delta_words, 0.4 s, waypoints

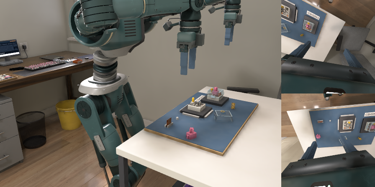R 155 204 812, 0 100 0, 45 0 89, 77. L 394 162 1140, 0 100 0, 41 0 91, 110. Base. Camera 423, 0 34 94, 100 1 0

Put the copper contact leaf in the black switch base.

R left 55 down 146 near 14 cw 8 close 35 B500500500
